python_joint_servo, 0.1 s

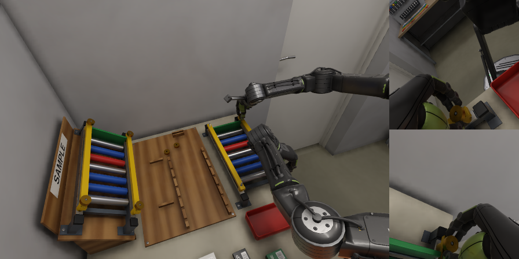R joints 62 38 -64 81 31 -102 100, 576 -337 96, 0 0 -100, 36 -93 0, 21, tips 14 28 124, 25 64 125, 5 64 125, -10 43 56, -22 42 51. L joints 76 8 -88 74 114 -82 -86, 384 -61 94, -1 0 -100, 86 51 0, 21, tips 14 -28 124, 24 -65 125, 5 -64 125, -10 -43 56, -22 -42 51. Torso joints 464. Base. Camera 504 471 782, 26 -67 -70, -95 -31 -6
right.servo_j([1.088, 0.669, -1.119, 1.406, 0.539, -1.785, 1.750])
right.gripper.move(0.021)
right.move_thumb(0.014, 0.028, 0.124)
right.move_index(0.025, 0.064, 0.125)
right.move_middle(0.005, 0.064, 0.125)
right.move_ring(-0.010, 0.043, 0.056)
right.move_little(-0.022, 0.042, 0.051)
left.servo_j([1.322, 0.133, -1.544, 1.299, 1.982, -1.435, -1.508])
left.gripper.move(0.021)
left.move_thumb(0.014, -0.028, 0.124)
left.move_index(0.024, -0.065, 0.125)
left.move_middle(0.005, -0.064, 0.125)
left.move_ring(-0.010, -0.043, 0.056)
left.move_little(-0.022, -0.042, 0.051)
torso.move(0.464)
base.move(0.000, 0.000, 0.000)

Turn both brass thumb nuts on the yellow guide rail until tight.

right.servo_j([1.069, 0.827, -1.157, 1.568, 0.595, -1.505, 1.441])
right.gripper.move(0.027)
right.move_thumb(0.014, 0.025, 0.124)
right.move_index(0.024, 0.068, 0.125)
right.move_middle(0.005, 0.068, 0.125)
right.move_little(-0.021, 0.041, 0.051)
left.servo_j([1.328, 0.265, -1.570, 1.493, 1.920, -1.167, -1.136])
left.gripper.move(0.026)
left.move_thumb(0.015, -0.027, 0.124)
left.move_index(0.023, -0.067, 0.125)
left.move_middle(0.005, -0.066, 0.125)
left.move_ring(-0.010, -0.044, 0.056)
